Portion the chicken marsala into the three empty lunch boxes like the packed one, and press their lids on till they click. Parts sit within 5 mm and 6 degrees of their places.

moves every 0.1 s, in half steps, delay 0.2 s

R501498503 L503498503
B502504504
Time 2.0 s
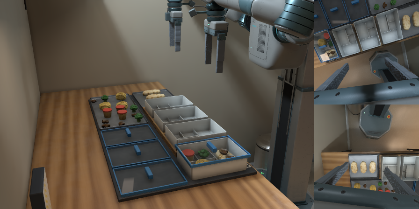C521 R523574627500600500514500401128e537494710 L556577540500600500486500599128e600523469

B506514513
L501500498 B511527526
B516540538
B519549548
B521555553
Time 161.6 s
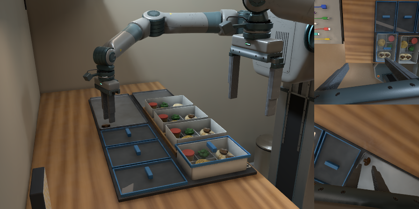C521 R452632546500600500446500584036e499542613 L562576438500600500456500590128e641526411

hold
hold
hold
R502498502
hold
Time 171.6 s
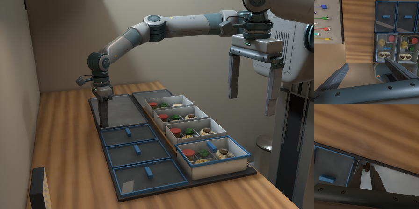C521 R446637545500600500455500589025e500546607 L562576438500600500456500590128e641526411

hold
R502484502
R505468505
R525446515500488502500
R551432529500476500500
R586434548500458500500
R615444564500446500500
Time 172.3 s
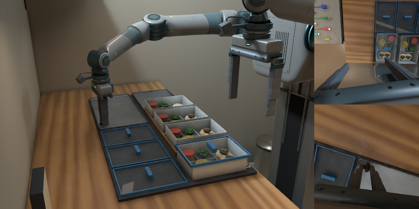C521 R447634545500600500454500589025e500544609 L562577438500600500456500590128e641526411

R637460577500436500500
R649470581500430498500e511460625
R654478585500428498500e516470620
R656480583501426496500e520474610
R658482585501426496500e523480605
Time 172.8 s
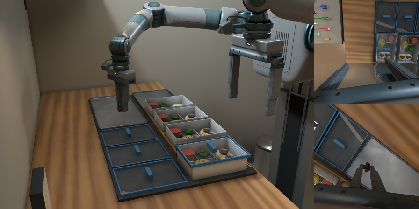C521 R468624556498600500426499567025e500532632 L562576438500600500456500590128e641526411

R658482585501426496500e525484595
R658482585500428498500e528488593
R656482585500428498500e528494581
R649488580500428498500e526500571
R636494573502428498500e522500562
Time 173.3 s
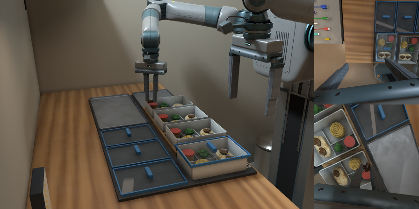C521 R498620572499600500403499524025e505528654 L562576438500600500456500590128e641526411

R612506560503436496500e515506544
R585518546503448496500
R553518529501466496500
R529512516500482498500
hold
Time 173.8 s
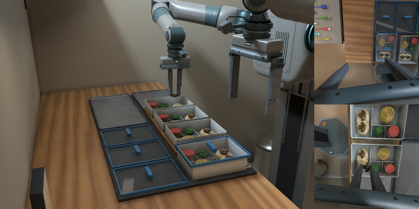C521 R523620586499600500402499479025e509528666 L562576438500600500456500590128e641526411

hold
hold
hold
R502524502
R502546500
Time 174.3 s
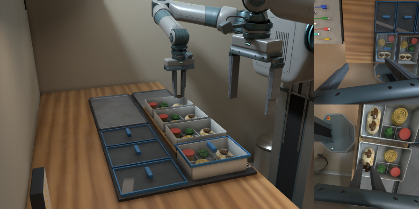C521 R526622587500600500404500471025e509529667 L562576438500600500456500590128e641526411

R502558500
R502550500
R502534500
R502518502500500500505
R502508502
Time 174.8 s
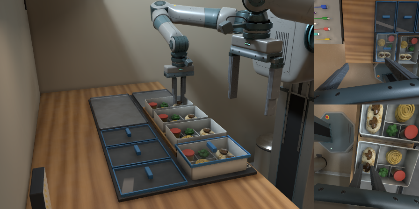C521 R526630587500600500404500471025e508534665 L562576438500600500456500590128e641526411

hold
hold
hold
hold
R502484500e500486500
R502468500e502478498
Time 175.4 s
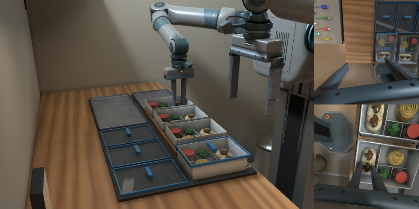C521 R526632587500600500404500471030e508536665 L562576438500600500456500590128e641526411

R502450500e505466503
R498440498
R484436480
R466440456500500500492
R440458424
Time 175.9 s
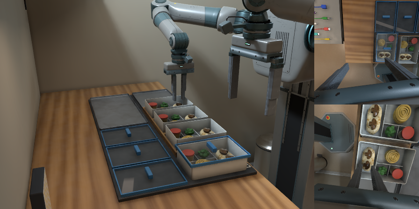C521 R526624587500600500404500471030e509531666 L562576438500600500456500590128e641526411

R420478400e469482404
R409496385e466492389
R404506378e467500381
R403512378e472510380
R401516378e476514377
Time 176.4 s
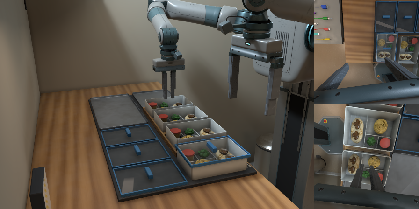C521 R512619571501600501404501471022e505526654 L562576438500600500456500590128e641526411

R401518378e481524376
R399518375e486528370
R401518376
R401518378
R407522387
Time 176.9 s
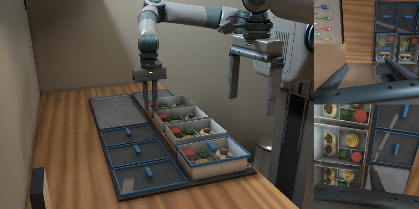C521 R493622546501600501404501472022e500529630 L562576438500600500456500590128e641526411

R417524397
R433528419
R451530441
R470524465
R485514485
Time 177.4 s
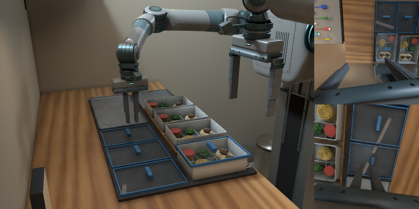C521 R476626525501600501404501472022e501536605 L562576438500600500456500590128e641526411

hold
hold
hold
hold
R502516502
R500534502
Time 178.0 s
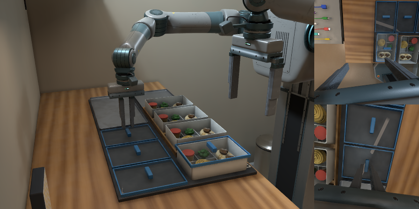C521 R473629522500600500404500471022e502540599 L562576438500600500456500590128e641526411

R502544502
R501540504
R501526504
hold
R502504502
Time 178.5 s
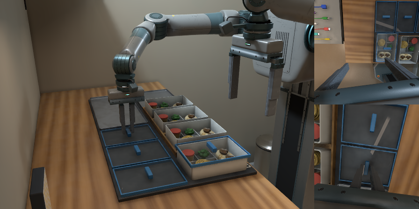C521 R473635522500600500404500471022e502543599 L562576438500600500456500590128e641526411

R502500502500498502496
hold
R502498502500500500496
hold
R502498502500500500496
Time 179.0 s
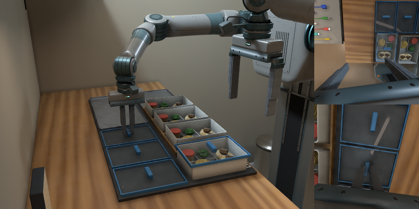C521 R473637522500600500404500471014e502544599 L562576438500600500456500590128e641526411

hold
R502498502500500500496
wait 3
R502486502
R501470504
R506438509
R516410522
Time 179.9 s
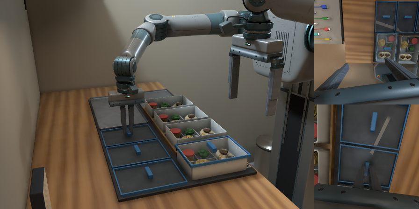C521 R473636522500600500404500471013e502544598 L562576438500600500456500590128e641526411

R537394550e493426562
R559396580e493420594
R580418610e494430619
R594444629e499448636
R602470639e504464642
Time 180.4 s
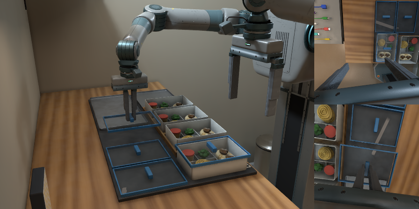C521 R477621527499600500404499471013e501533608 L562576438500600500456500590128e641526411

R605486644e510476641
R607494644e515486636
R607498644e521492635
R603504635e524500623
R593512623e526506613
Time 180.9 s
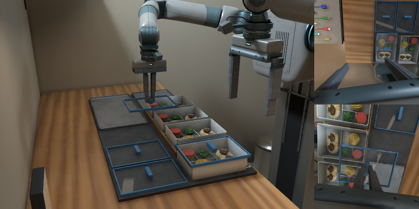C521 R496614553499600500404499471013e501524636 L562576438500600500456500590128e641526411

R574524597
R553534570
R532528541
R516518520
hold
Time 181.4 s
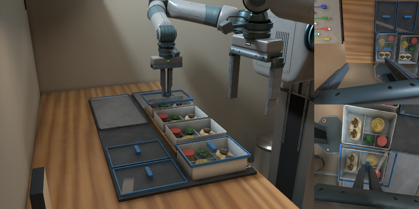C521 R512617575499600500404499471013e506525657 L562576438500600500456500590128e641526411

hold
hold
hold
R502504502
R502510502
R502518502
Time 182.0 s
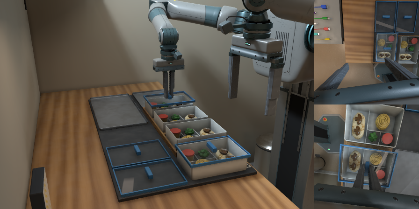C521 R514619578500600500404500471013e506527658 L562576438500600500456500590128e641526411

R502520500
R500524500
R500526500
R502528502
R502532502
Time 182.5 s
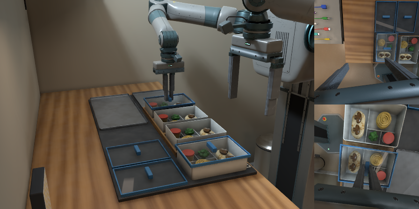C521 R514623578500600500404500471013e506529658 L562576438500600500456500590128e641526411

R502536502
R502536502
hold
R502534502
R502522502
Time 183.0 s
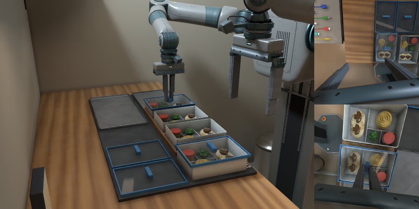C521 R514623578500600500404500471014e506530658 L563576438500600500456500590128e641526411

R502510502
R502500502
R502490502e502488502
R502488502
hold
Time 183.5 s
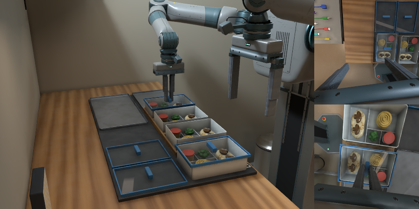C521 R514623578500600500404500471014e506530658 L562577438500600500456500590128e641527411

hold
hold
hold
hold
hold
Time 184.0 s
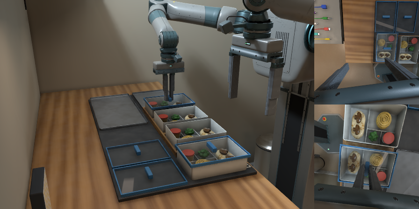C521 R514622578500600500404500471014e506529658 L562576438500600500456500590128e641526411

hold
R502502500
R502506500
R502506500
R502504500500500500510
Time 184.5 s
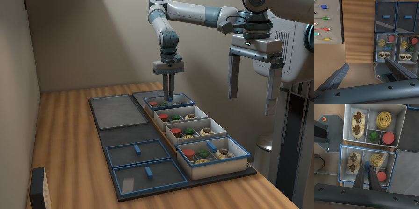C521 R514623578500600500404500471014e506529658 L562576438500600500456500590128e641526411

R502500502500500500509
hold
hold
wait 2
R502476502 L482510507500488500460
R501452506 L461524510500474500460
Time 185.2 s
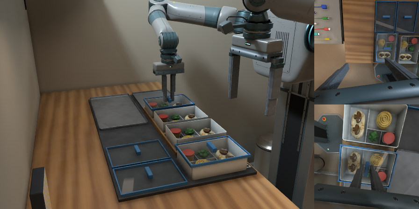C521 R514623578500600500404500471023e506529658 L562576438500600500456500590128e641526411

R494430521 L434542515500456500460
R486424546 L410556518500442500460e414508519
R477424583 L389570524500432500460
R469428612 L372580529498428500475
R464436634e574502636 L361586531498428502500
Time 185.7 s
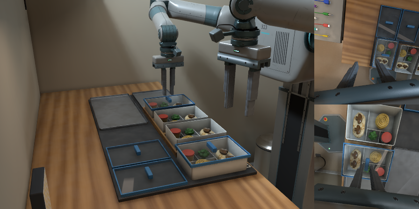C521 R513615580500600500404500471023e508525662 L554582440500600500440500580047e633527413

R461442643e583512635 L357590532498428502500
R460446647e586520626 L355592531498426502500
R460448647e588532618 L355592530500426502500
R460450647e587534604 L357594530499426504500
R460452645 L362598527497426504500
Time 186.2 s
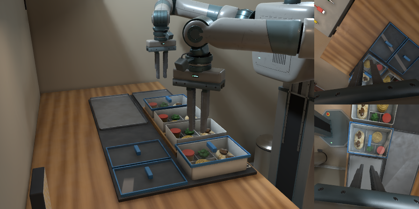C521 R506602605500600499404500471023e523526688 L527599445501600500409501542022e608533421

R462456637 L377600524497426504500
R466464626 L398600520497428504500
R472478605 L428594514499438504500
R479490581 L458582508499452504500
R488498551 L479556502500468502500
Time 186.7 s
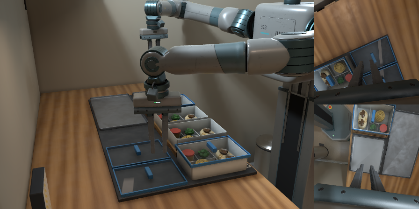C521 R498593632500600499404500471023e539534706 L501618451501600500400501493022e584543438

hold
hold
R502498502
hold
hold
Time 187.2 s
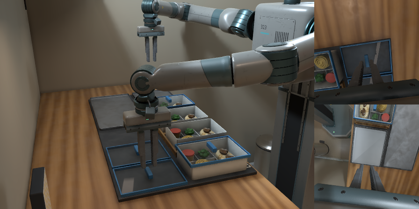C521 R495593643500600500404500471023e545538711 L495629452501600500404501471022e579550444

hold
hold
R503496496
L505496497
hold
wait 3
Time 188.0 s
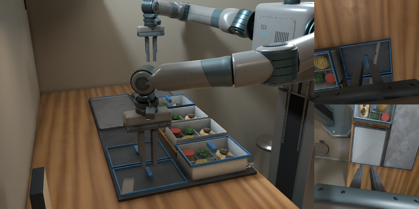C521 R494593643500600500404500471023e544537711 L495629451500600500404500470022e579550443

R504498499 L502518500
L502534500
L502544500
L502540500
L504528501
hold
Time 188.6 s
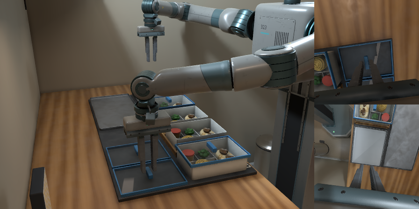C521 R495593643500600500404500471023e544537711 L495634451500600500404500470022e579552444

hold
L504498501500500502496
L502498498
L502498498500500500496
hold
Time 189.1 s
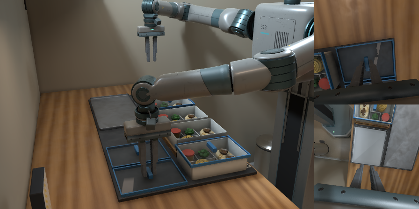C521 R495593643500600500404500471023e544537711 L495636452500600500404500471018e579554444

L502498500500500500496
hold
L504498501500500500496
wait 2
L502474498
L502450498
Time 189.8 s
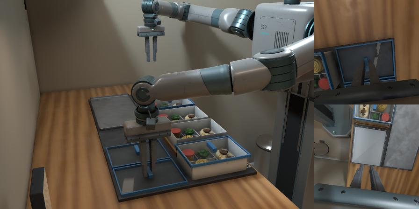C521 R495593643500600500404500471023e544537711 L495636452500600500404500470013e579554444

L502418498
L507402504
L520404520
L536418542e523448478
L558440573
